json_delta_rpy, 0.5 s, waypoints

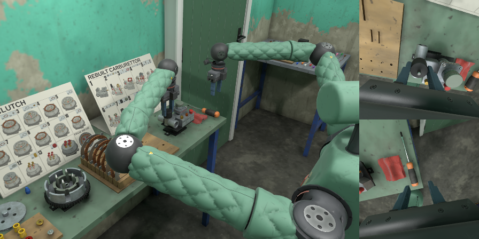R 732 -369 972, 0 0 -100, -2 -100 0, 46. L 807 -73 955, 0 0 -100, -2 -100 0, 40. Base. Camera 49 835 1626, 52 -68 -52, -79 -61 2

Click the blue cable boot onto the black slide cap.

{"right": {"position": {"x": 0.2, "y": -0.1, "z": -0.2}}, "left": {"position": {"x": -0.9, "y": -0.4, "z": -0.1}, "rotation": {"roll": 0.1, "pitch": 0.1, "yaw": -1.0}, "grip": 0.50}}
